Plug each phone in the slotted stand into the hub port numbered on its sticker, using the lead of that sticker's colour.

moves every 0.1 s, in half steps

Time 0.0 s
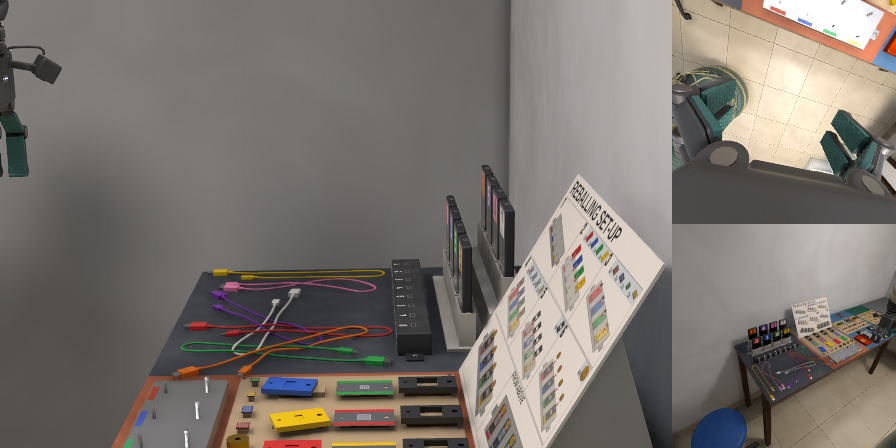C513 R402556544500600499500499400112e363438641

hold
B505500505
B517500518
B532501534
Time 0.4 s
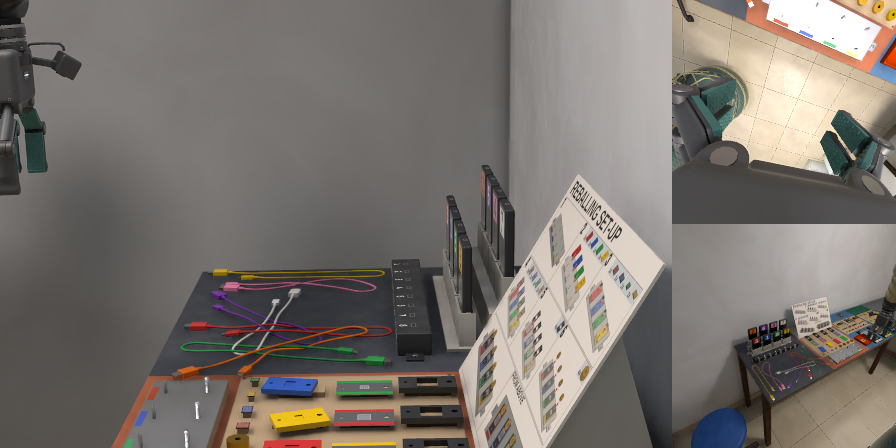C513 R411556549501600499504499400112e367438643

R511504506 B544502547
R509502506 B551502553
B553502553
B547502549
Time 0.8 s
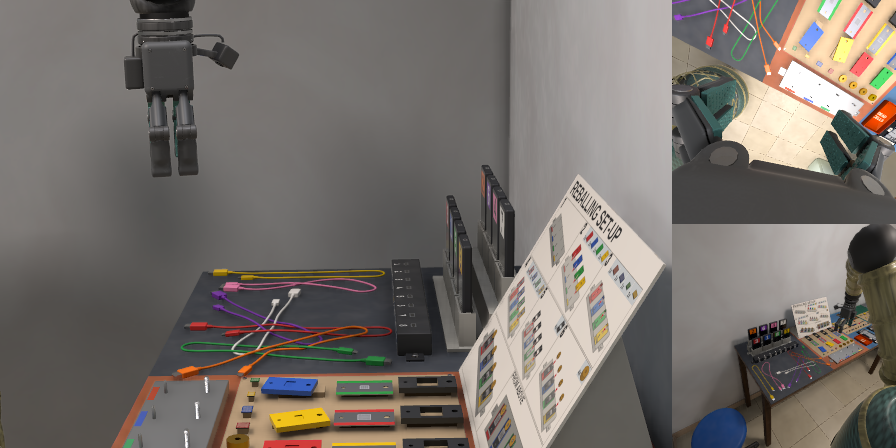C513 R454556573500600499520499402112e393438658

B536501538
B521501522
R491496496
R489496494
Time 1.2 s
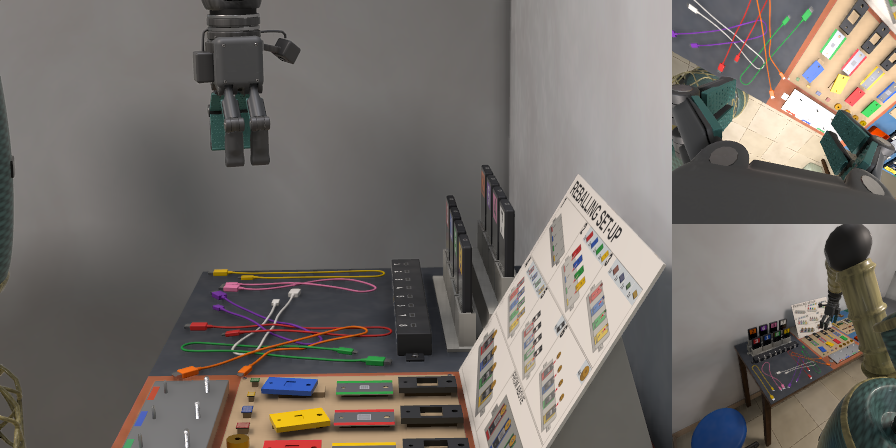C513 R466556583500600499525499403112e404438668

hold
hold
hold
hold
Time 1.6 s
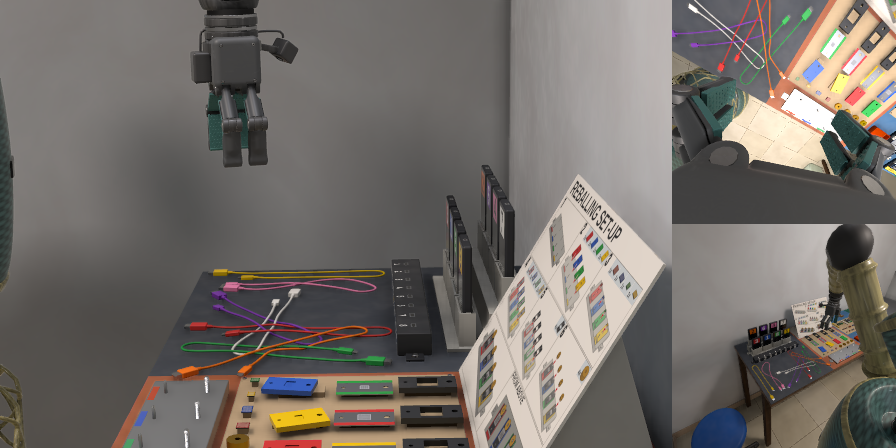C513 R466556583500600499525499403112e404438667

hold
hold
hold
hold
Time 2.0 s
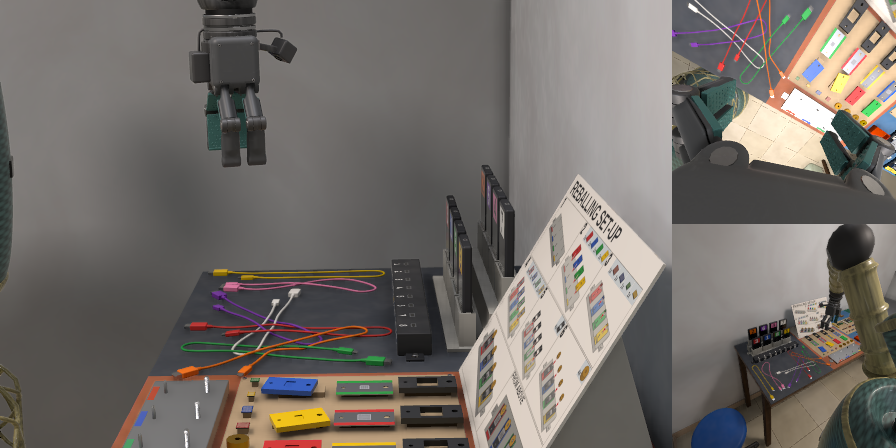C513 R466556583500600499525499403112e404438667

R496500503500500502500
R496504509501500504500
R493510516503500505500e497498496
R488514523504498507500e494496493
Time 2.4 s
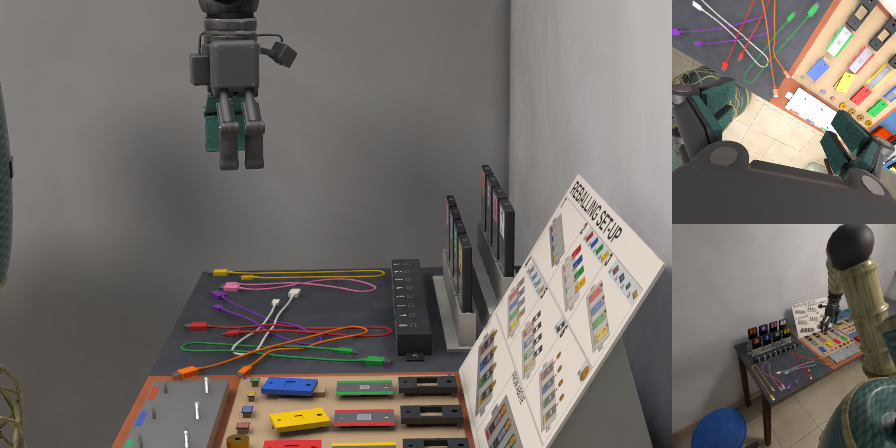C513 R465558585497600500525501403112e404438667

R483514526504498511500e497496495
R480516533505498515500e499496494
R476520540504498518500e496496493
R472522543504498520500e496496493
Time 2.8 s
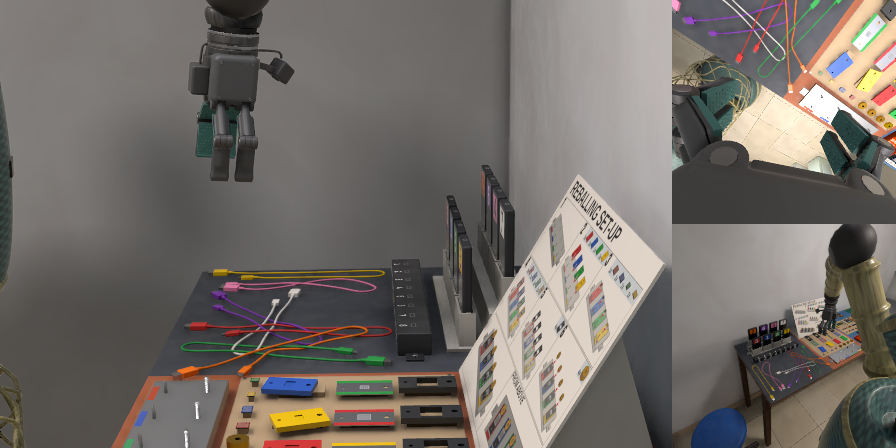C513 R460562593485599503526507404112e403437666

R467520546504498522500e496496493
R463520548503496526500e496496491
R459518549502494528500e496496489
R455516550500494529500e496494489
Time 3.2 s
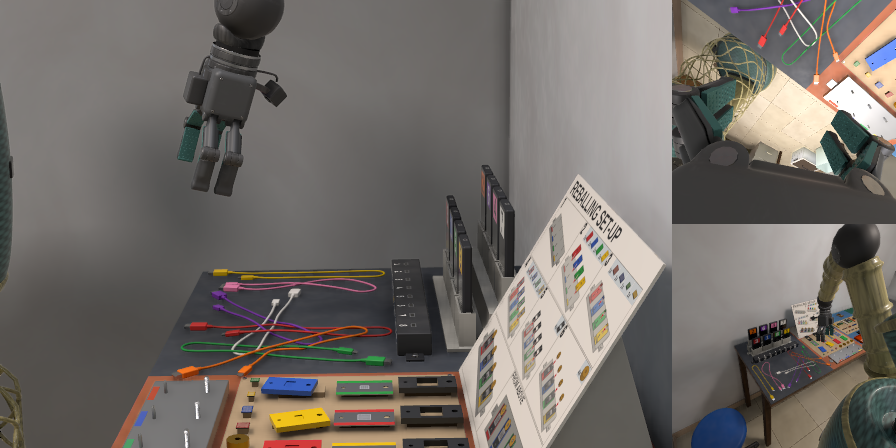C513 R452566603467594504527513405112e402436664

R451512551498494531500e495494487
R447508550497492533500e495494487
R446504546492490532500e495494485
R446500546488490533500e493492485
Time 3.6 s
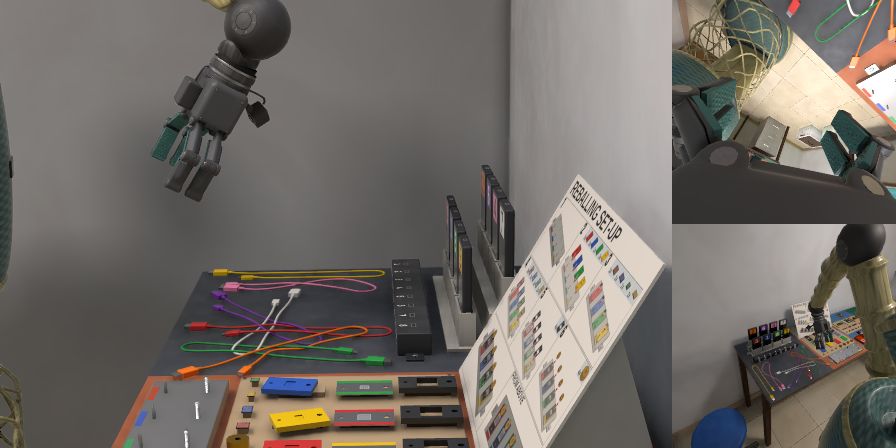C513 R441568614445584497530516406112e400435662

R445494542484488532500e495494485
R448490537480484533500e493494485
R452484532475482530500e492494483
R455480528471480526500e492492481
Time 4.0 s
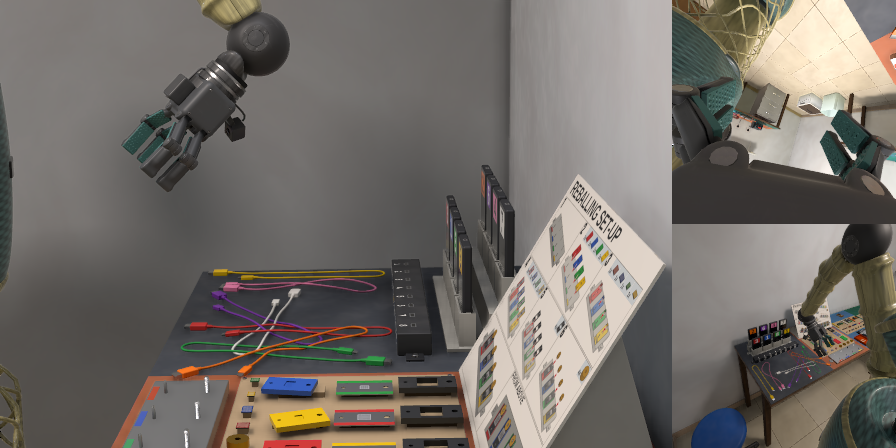C513 R430566622430567476538507408112e398433660

R462478524470480521500e496492470
R473488520477484515500e504492448
R484502511487490507500e514496430
R489512508495494503500e516498421
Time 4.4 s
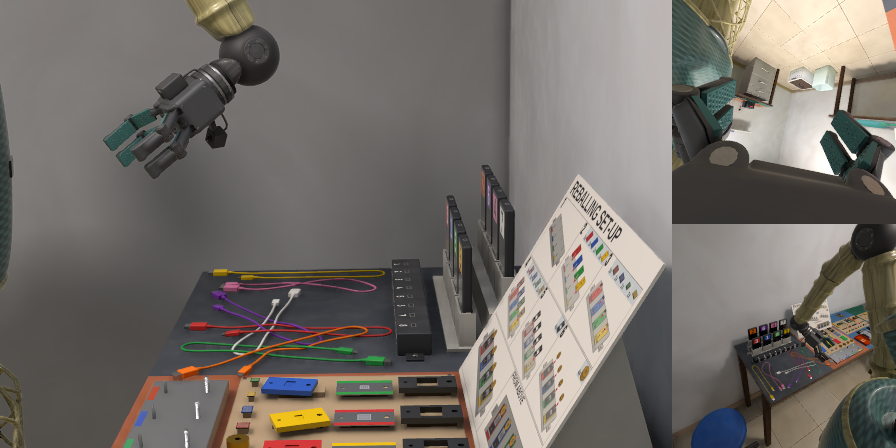C513 R424564626428556459548497412112e398432650

R490512510498496500500e516502417
R490510512498496498500e515504413
R492508512497494495500e513506414
R494506511496494493500e511508414
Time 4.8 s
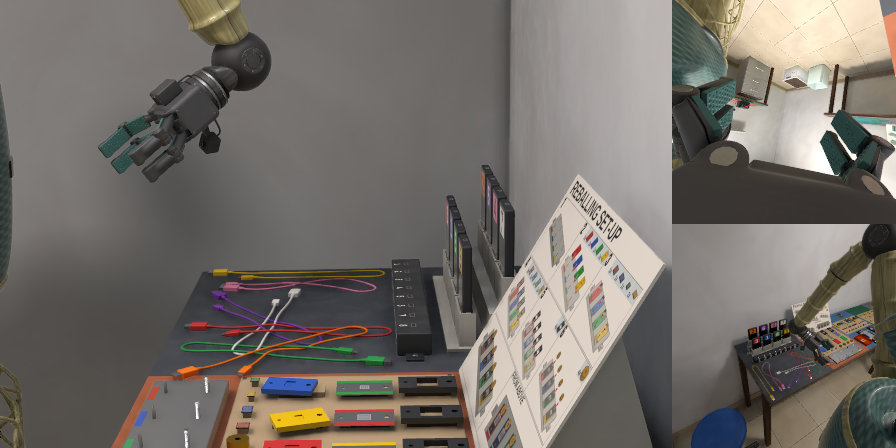C513 R423566628432556454552493415112e401432632

R496504511496496493500e511512414
R497504513498496490500e511516412
R498502513500494488500e508518411
R500500512499494486500e506520411
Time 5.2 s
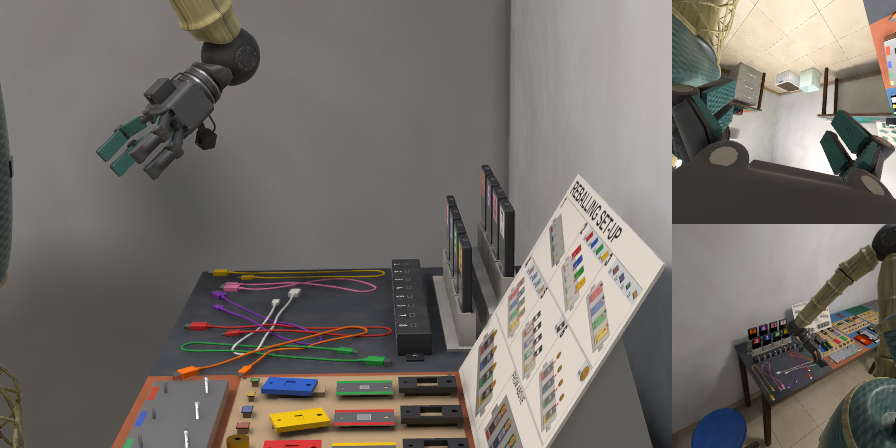C513 R422567631438561450555487417112e403435614

R502498512499496484500e507526413
R503498514501498484500e505528413
R503498514502498481500e503530416
R505496513504498479500e503534416
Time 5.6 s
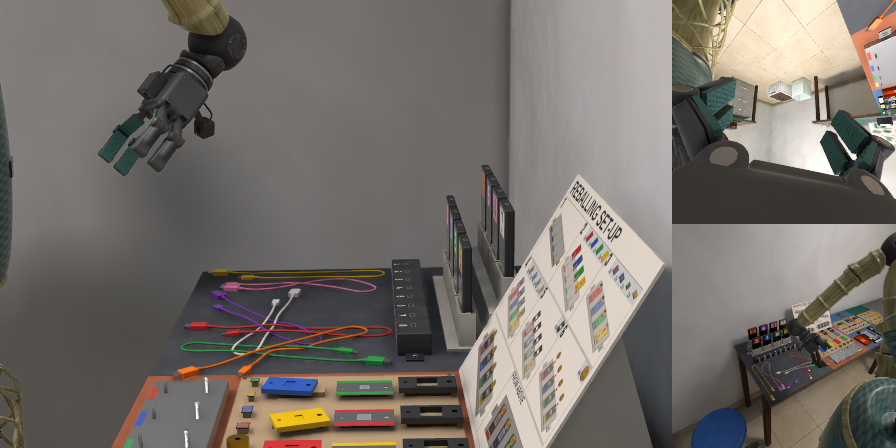C513 R423567634449569449554480419112e404441595

R507494513504500479500e501536416
R507492513504502479500e500540420
R509492513505504476500e498542421
R509490513507504476500e496542423
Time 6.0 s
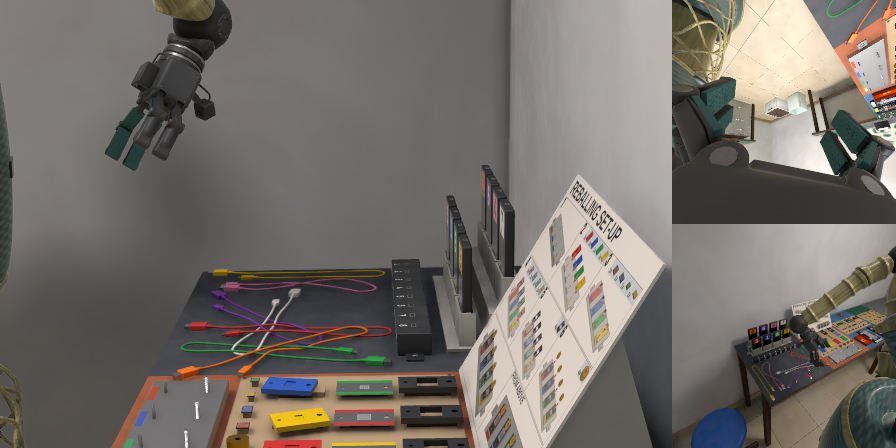C513 R425565637461579452549473417112e403449578

R508488511507504476500e495544427
R510486510507506476500e495548427
R510484510509508476500e494548432
R510484508509510476500e493548434
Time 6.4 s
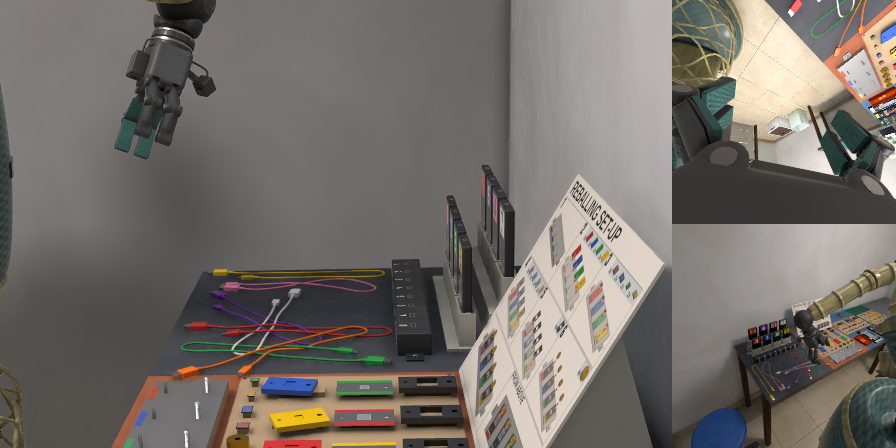C513 R427561639475588459539470413112e402459562

R509482506509510476500e493550438
R511482506511510475500e492550440
R511482506511512475500e493550444
R511480504512512477500e491550449
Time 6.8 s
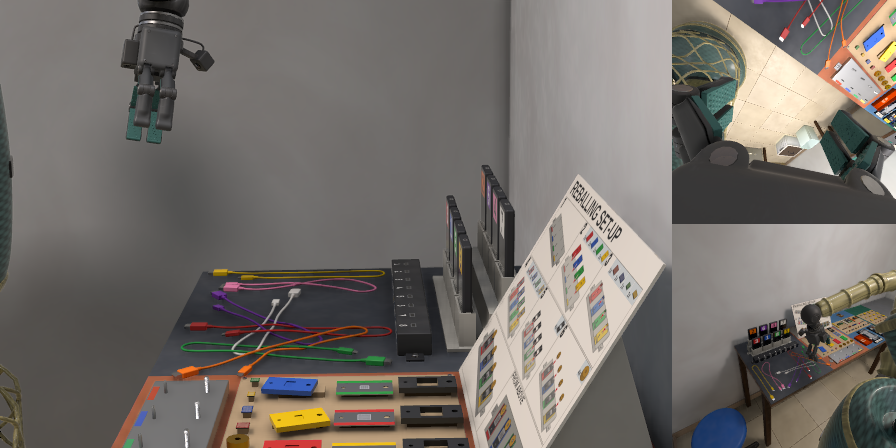C513 R430557640489594467526471408112e400470549

R511480504512512479500e490550451
R509478502512514479500e491550455
R508478500512514479500e491548457
R510478500512514479500e490546461
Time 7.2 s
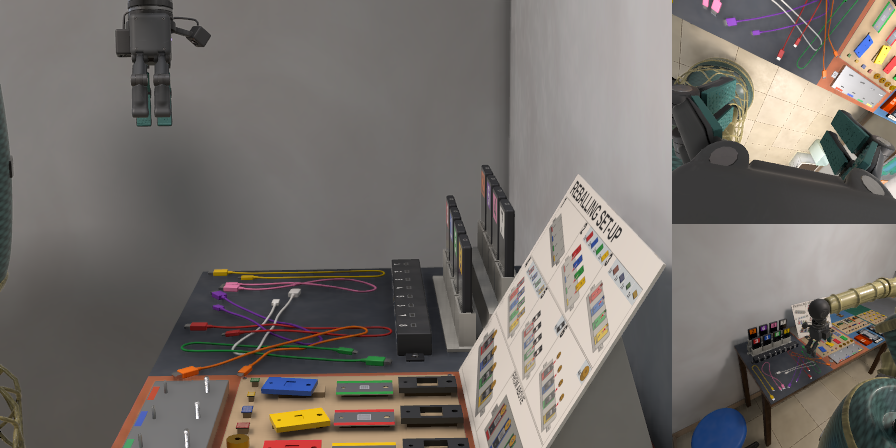C513 R432553640501597477512477403112e398481539

R510480498512514481500e489544466
R508480498511512483500e491542467
R505480497511512483500e492540471
R505482497511512485500e490540473
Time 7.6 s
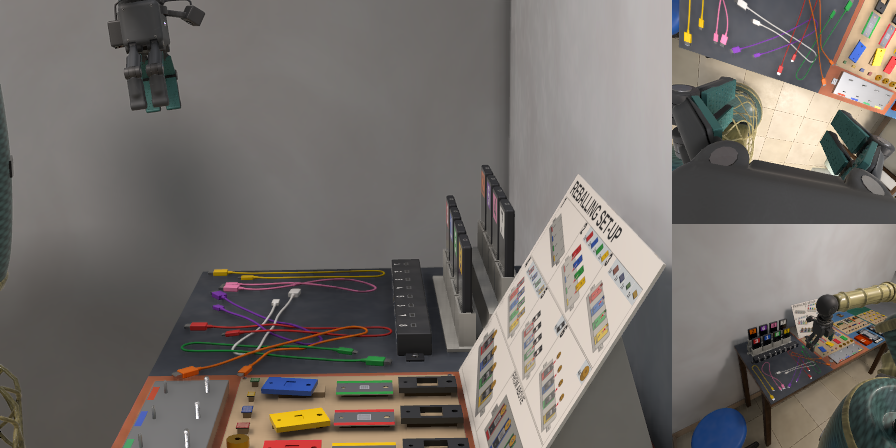C513 R434548639512598485500485401112e396490532

R505484497511512485500e491538475
R505484497510512488500e492532479
R505484495508510490500e492530481
R505486495508510490500e492528483
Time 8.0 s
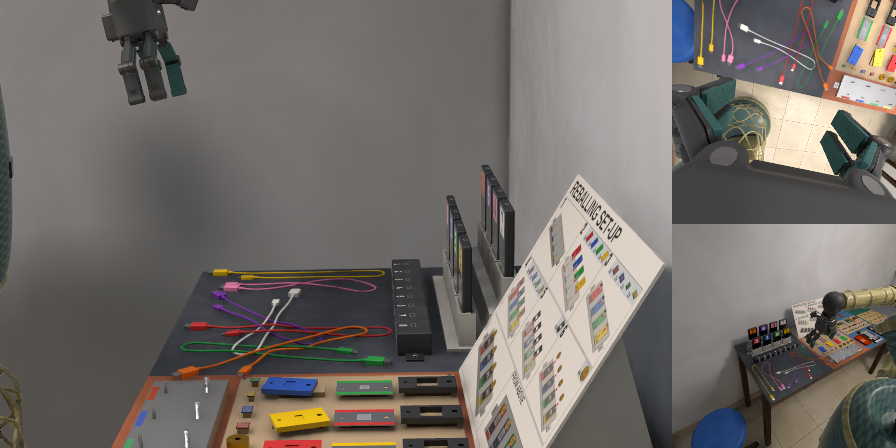C513 R435545638520597491490493401112e394498527

R504488497508508490500e495526485
R502490498507508493500e496520489
R502490498505506493500e496518491
R502492498503504495500
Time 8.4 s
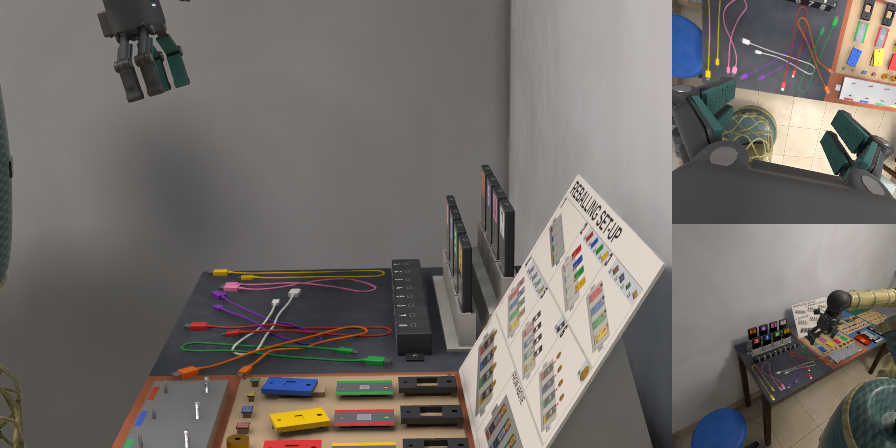C513 R436542637526596494485498401112e392503525

R502494498503504495500
hold
hold
hold
hold
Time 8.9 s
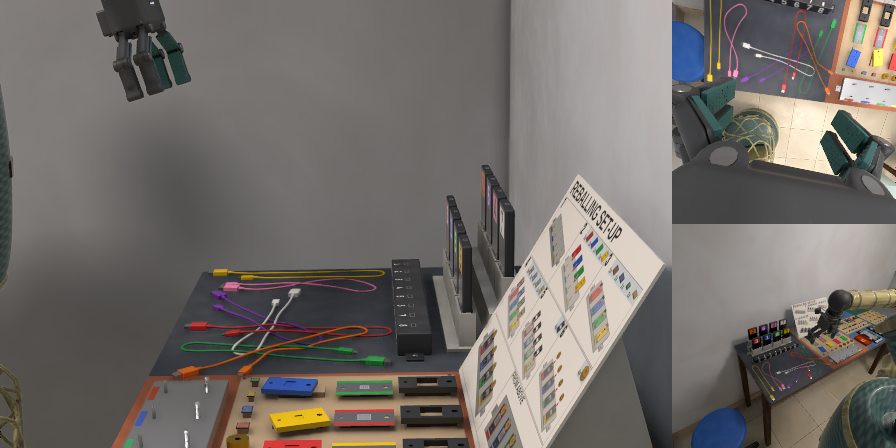C513 R436542637527596495483500401112e392504524

R502498502502502500500
R514498499502506500500e513512502
R530500496500510502500e524514505
R556502493501516504500e525504511
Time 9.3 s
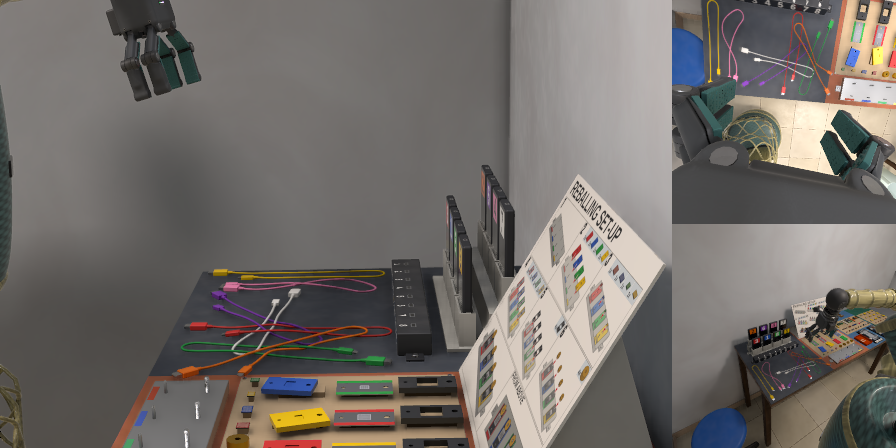C513 R441542636526596494478500403112e394506524

R580500490501524504500e524490516
R592498489501528506500e527482521
R598500488503530505500
R602502487503532504500
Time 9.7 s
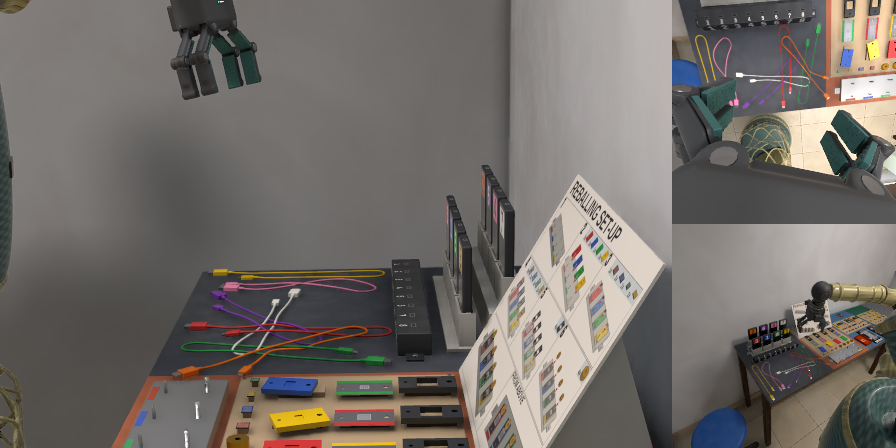C513 R461542633519598491457500410112e400503528

R601502485503532504500
R602502487503530504500e533476530
R600504488502530502500e535480530
R601506485502532502500e535482532
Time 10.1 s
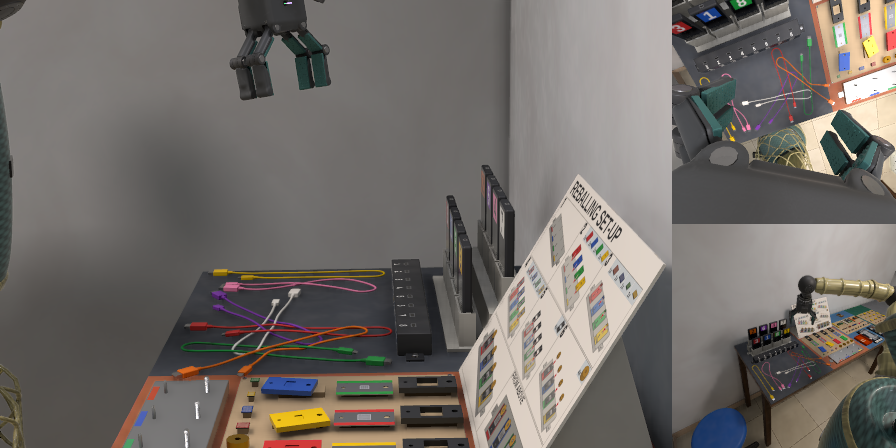C513 R483543630513599490437500422112e407497535

R599506486504532501500e536482536
R600506488504530501500e533472540
R600504488504530501460
R599506486504532501460
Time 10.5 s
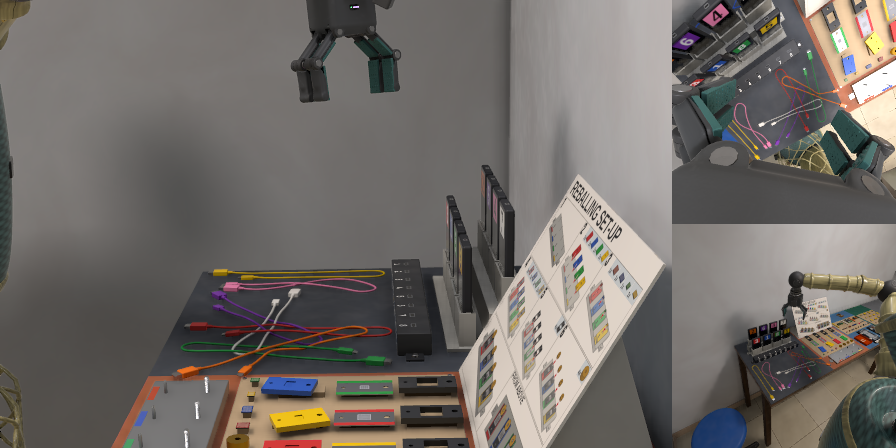C513 R505545626508599490421500439109e415492544

R601508485504532501460
R601512485506530501460e546494544
R602512487506530499470e548500545
R599514486504530499500e548502547
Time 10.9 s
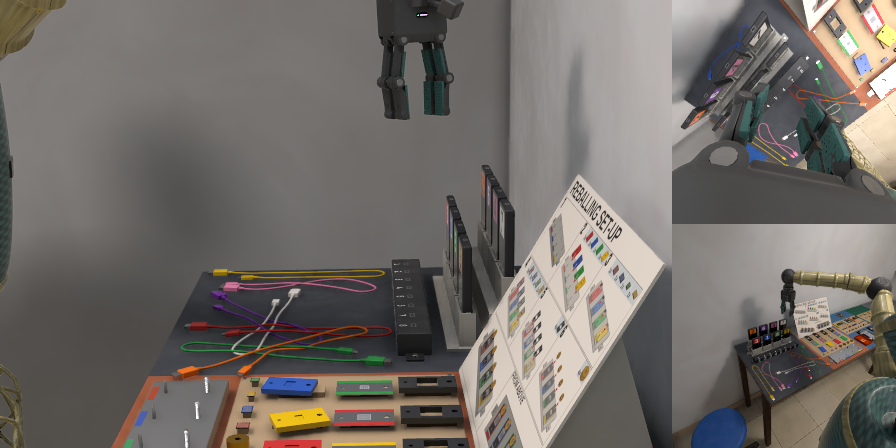C513 R527548623504600493409501459046e426490554

R599514486504532499500e549504551
R599516486506532499500e552508555
R599520486506532499500e552512557
R599524486506530499500e555518560
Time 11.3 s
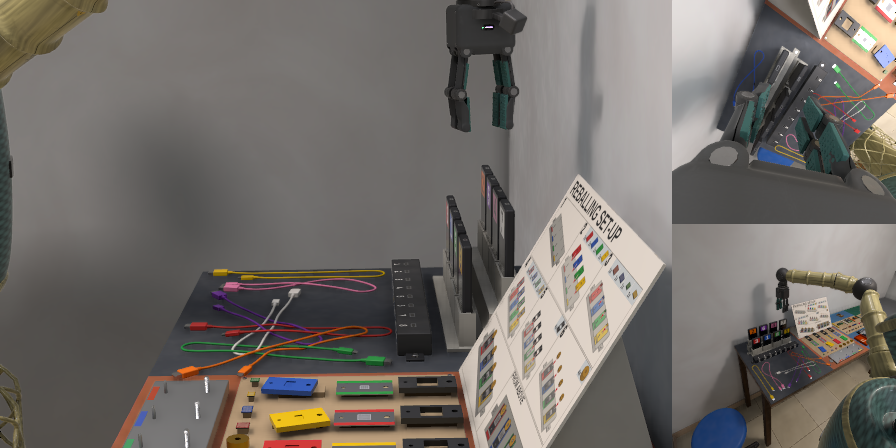C513 R548552619501600497402501482046e437492566

R595530487505530497500e555526558
R583534489504526497500e547530552
R569532490504522497500e542530546
R550526494502516498500
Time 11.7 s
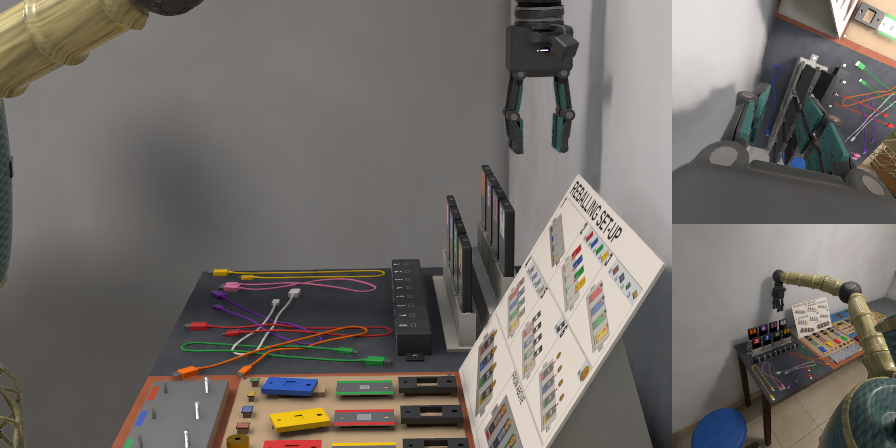C513 R565560616501600500400501500046e449498578

R530520498501510496500
R514510499
R504504499500502498500
hold
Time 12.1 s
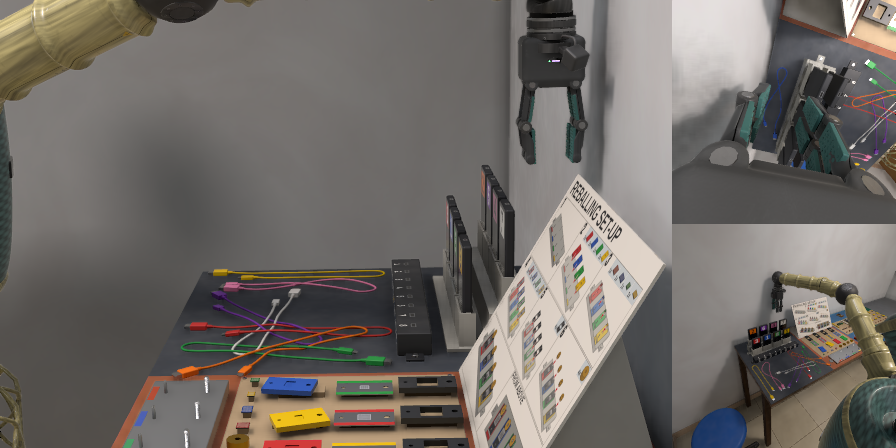C513 R568562616502600500400502504046e451501581

hold
hold
R498498500
hold
hold
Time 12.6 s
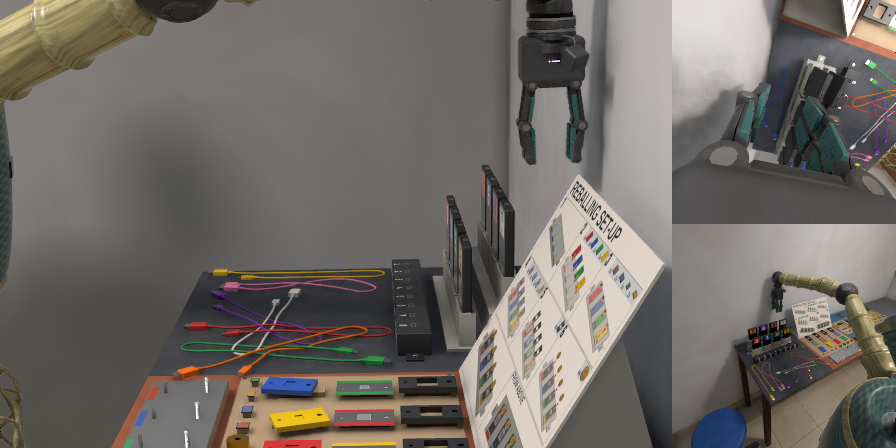C513 R568562616502600500400502504046e451501581

R498498502
R498496502
hold
R498498502
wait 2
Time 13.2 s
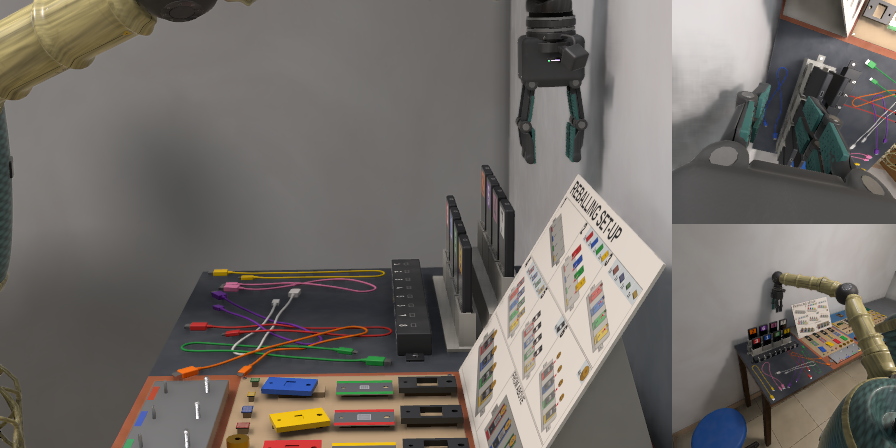C513 R568562616502600500400502504046e451500581

R500500498496500501467
R501502494490500500500
R502510487480500500500
R502524481474500501500
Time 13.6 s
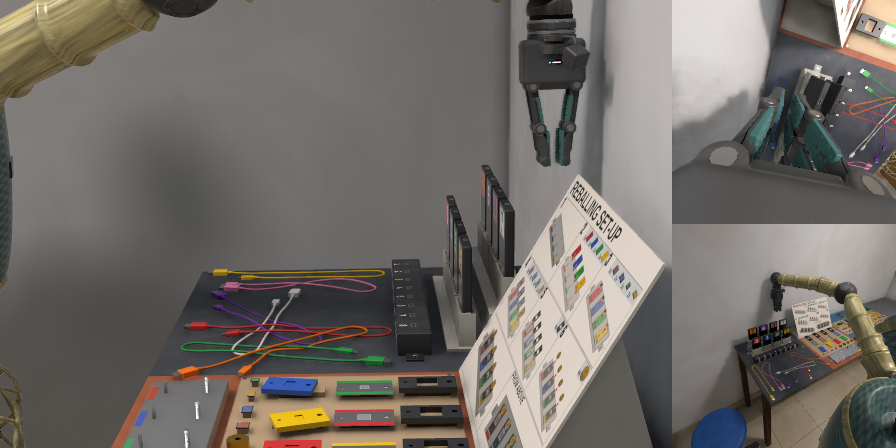C513 R569564613502599490400502503013e452499583

R502552481472500502500e515508523
R501578484476500503500e518520519
R498594488484500503500e516528509
R497598496492500502500e515534503
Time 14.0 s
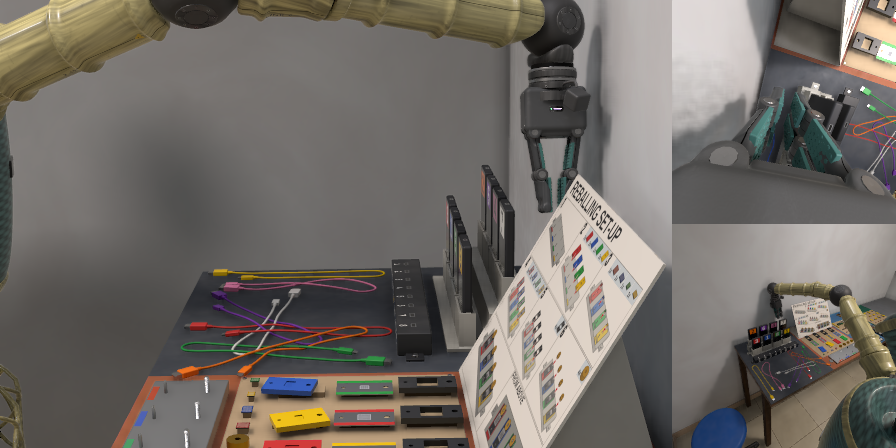C513 R569581610499597475400500503013e455503587

R496598501e514538497
R496598503498500500500e514540499
R496598501e515540501
R498596500e515542503
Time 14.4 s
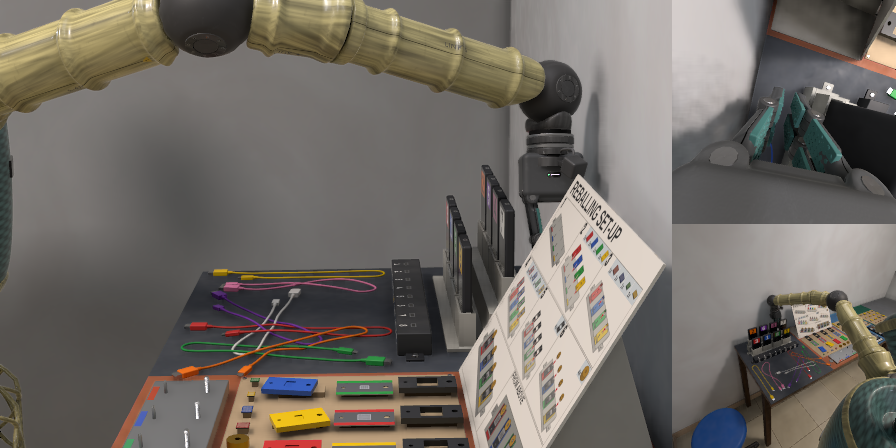C513 R568604610499597474400500503013e459512588

R498584500e515540503
R498566502e511530504
R496546503502500500500e508524500
R496528503
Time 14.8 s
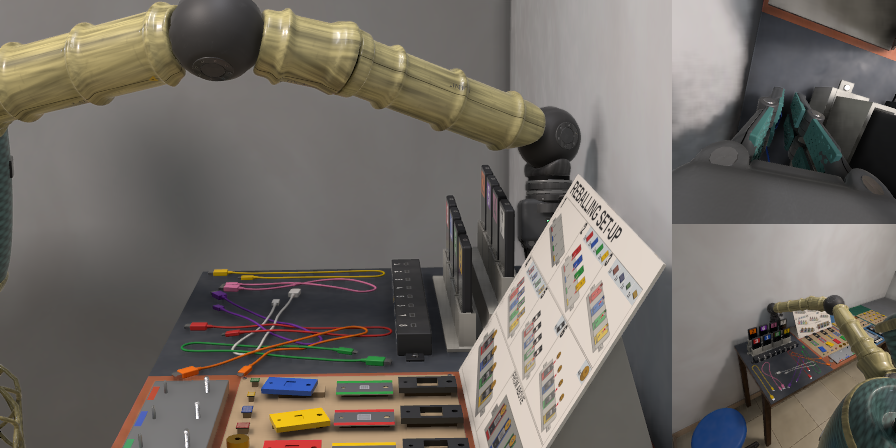C513 R568617610498597475400499504013e461519588

R498514500500500500500
R500506500
hold
hold
hold
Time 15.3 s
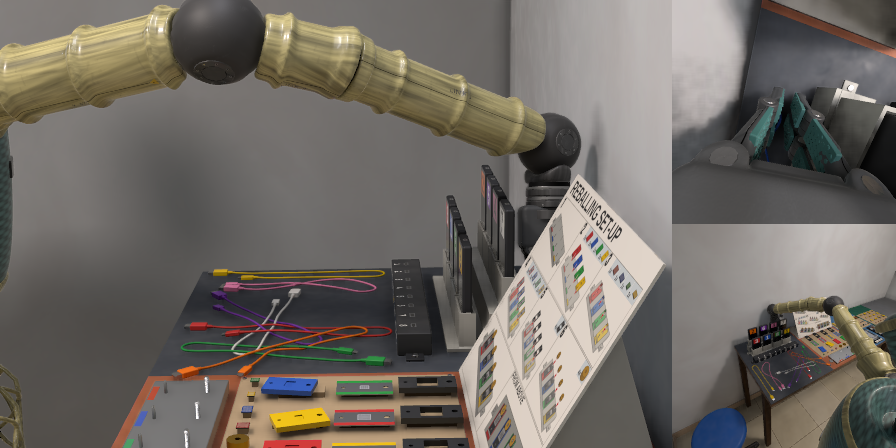C513 R568619610498597475400499503013e462520589

R498502502
R498508502
R498510500
R498508500
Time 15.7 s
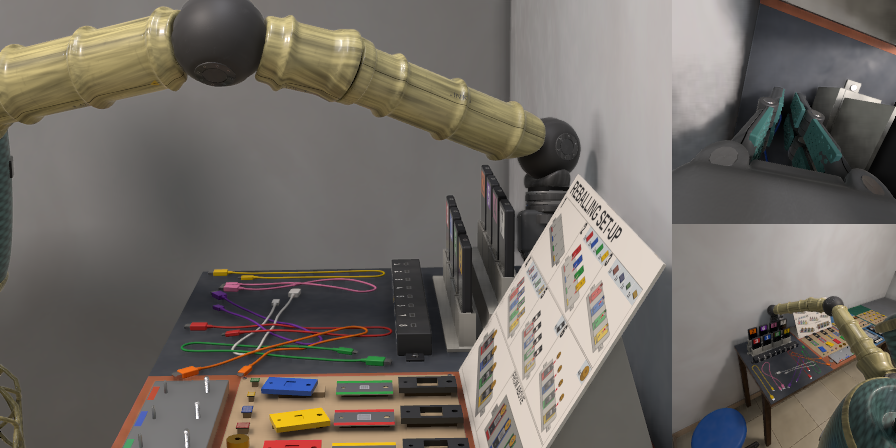C513 R568620610498597475400499503013e462521589

hold
hold
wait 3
R500502502
R500506502
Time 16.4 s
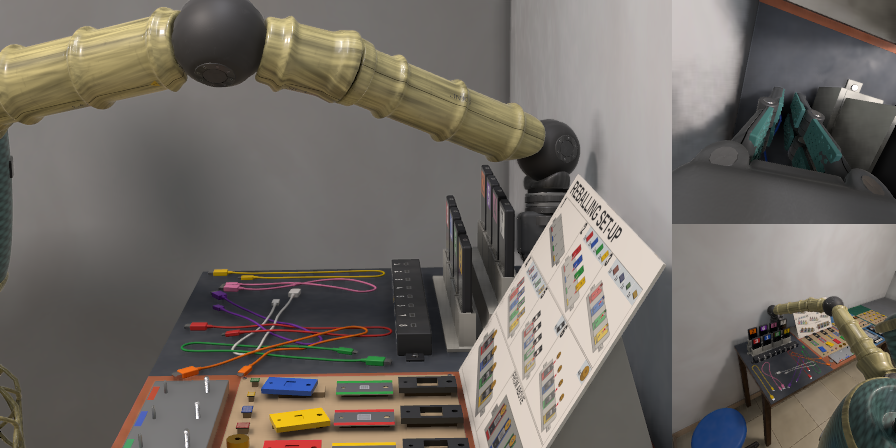C513 R568621610498597475400499503013e462521589

R500508500
R498506500
R498506500
R498498500
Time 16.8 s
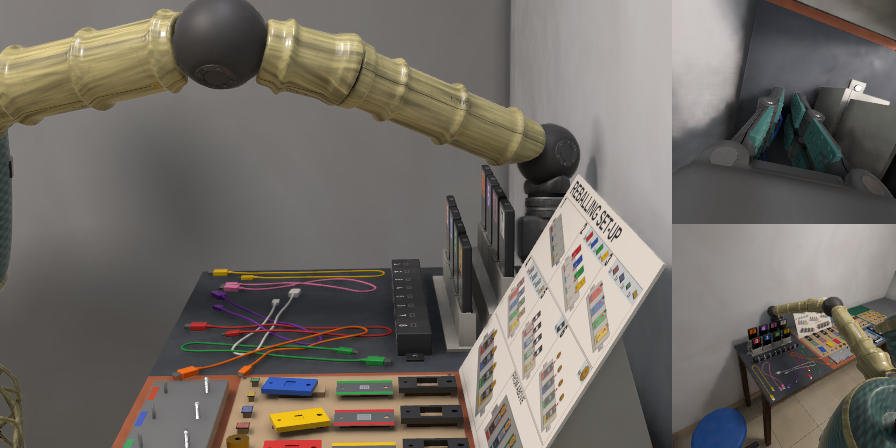C513 R568622610499597475400500504013e462522589

hold
R500498502
R500498502
hold
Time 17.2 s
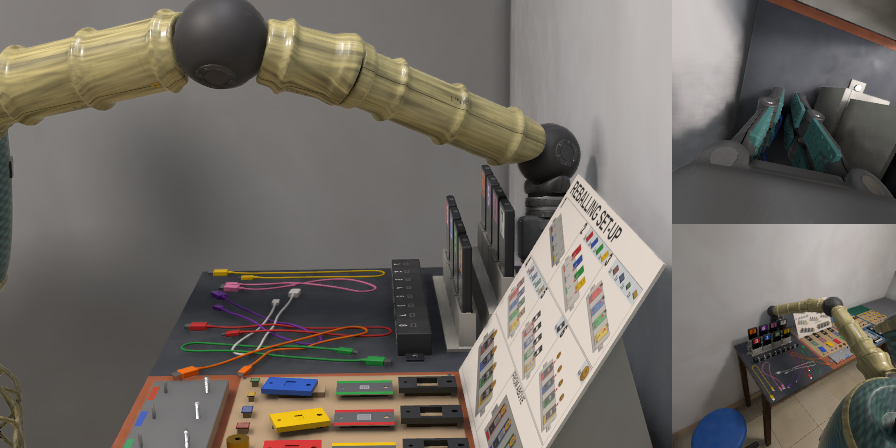C513 R568622610498597475400499503013e462522589

hold
R498500500500500500487
hold
R498500502
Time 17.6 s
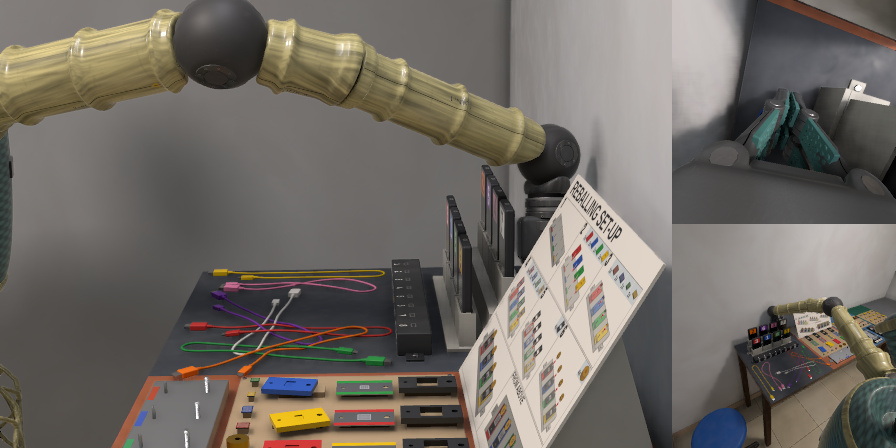C513 R568622610498597475400499503002e462522589

hold
hold
hold
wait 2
R500486500
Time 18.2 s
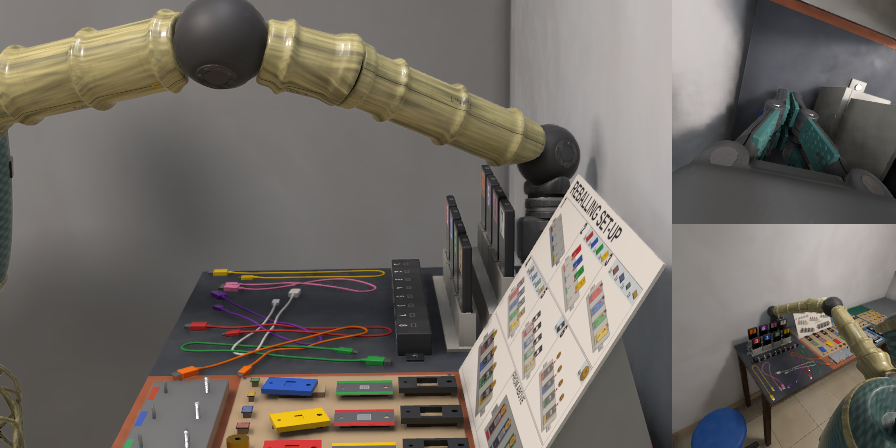C513 R568622611498597475400499503002e462522589

R500470500
R500442502
R498422502e486464493
R501408504e484462491
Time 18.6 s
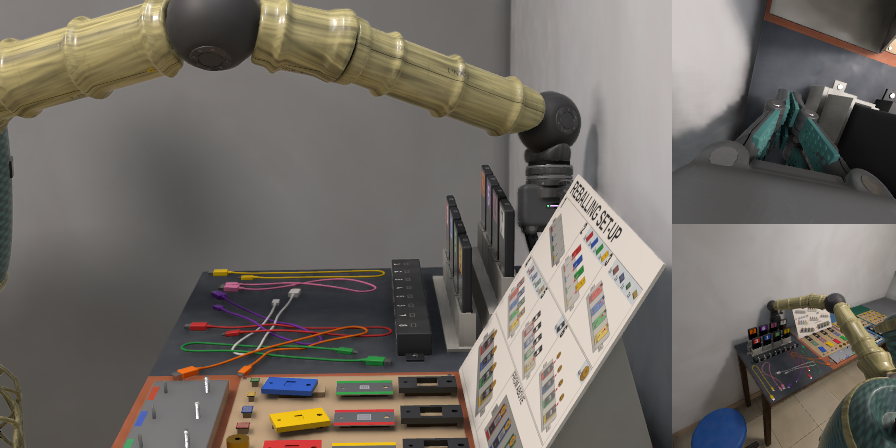C513 R568609611499597475400500503001e460516588

R501402504e485460497
R501400504500500498500e488456500
R501400504e486458501
R501398504e487460505
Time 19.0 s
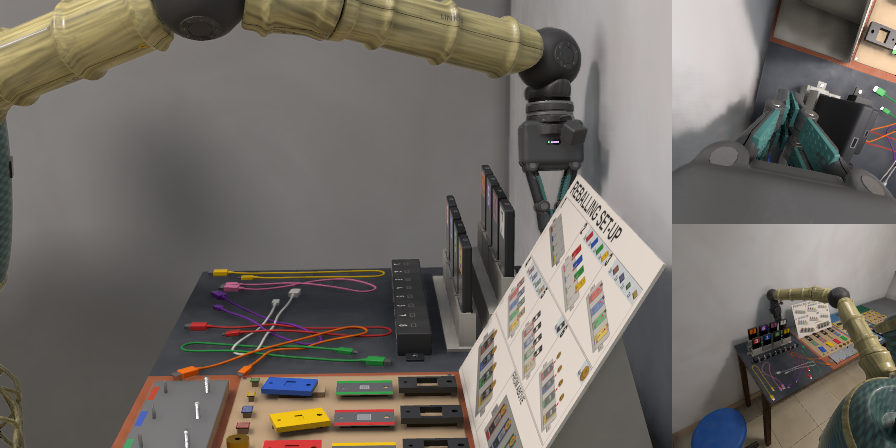C513 R568587611500597475400501503001e457507588

R501398506e487462509
R502400508e491464514
R500404508e489464515
R499416506e493472514
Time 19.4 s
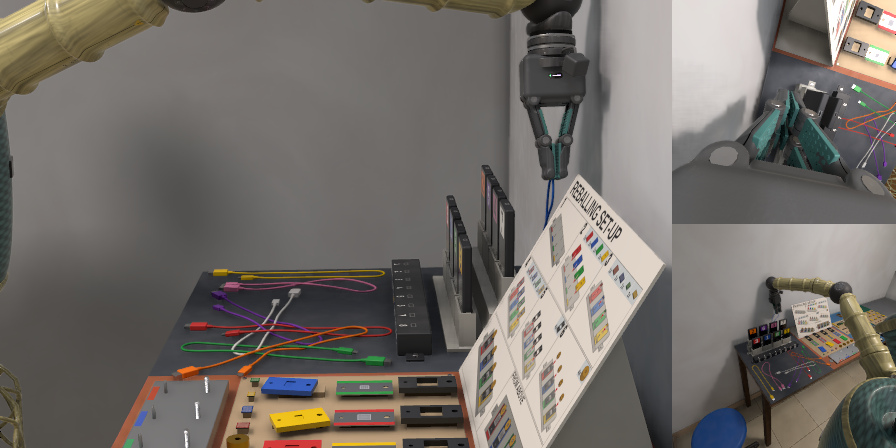C513 R569566613500597475400501503001e455498590

R499430504
R501452504
R501468504
R498484502
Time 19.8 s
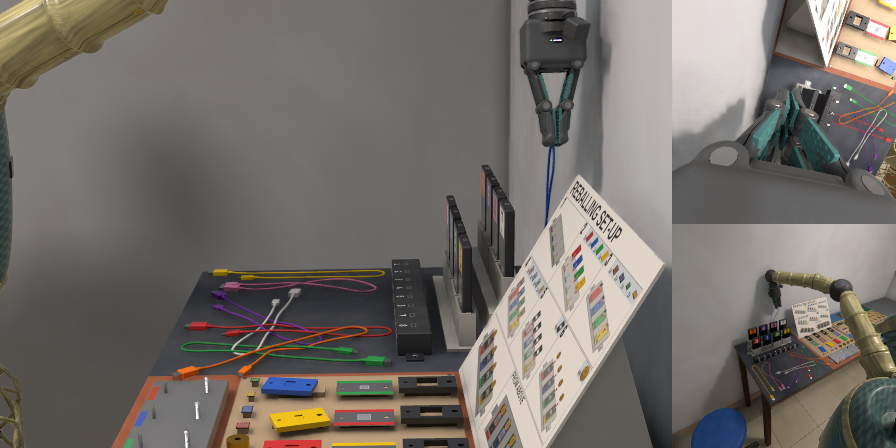C513 R569556613500597475400501503001e454495592

R498492500
hold
R500498502
hold
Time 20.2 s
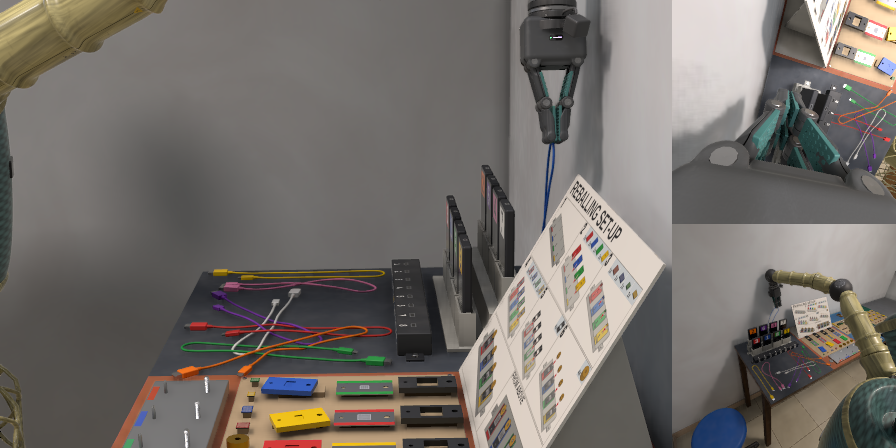C513 R569556613500597475400500503001e454494593

hold
hold
hold
hold
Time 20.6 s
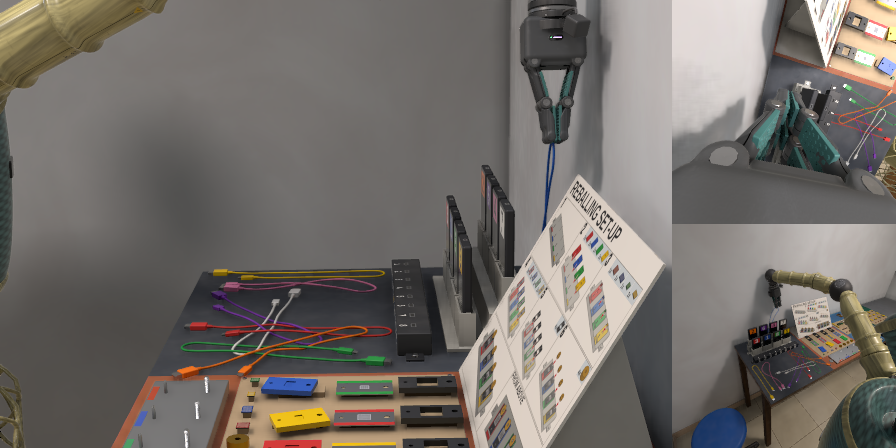C513 R569556613500597475400500503001e454494593

hold
hold
hold
hold
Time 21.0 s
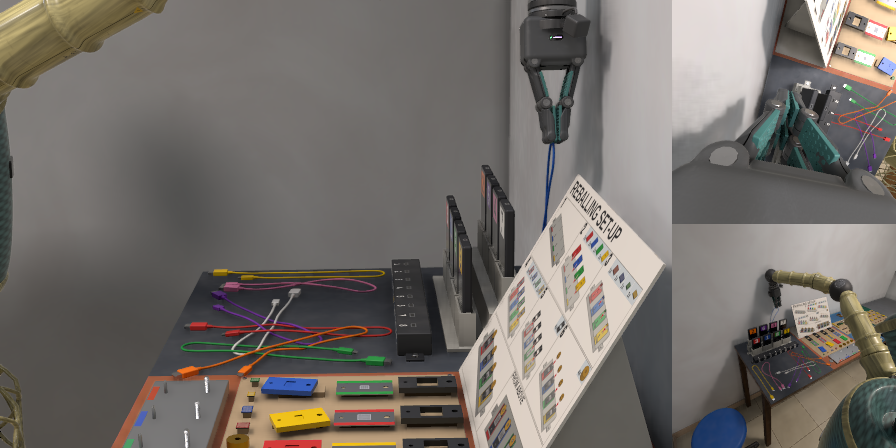C513 R569556613500597475400501503001e454494593

hold
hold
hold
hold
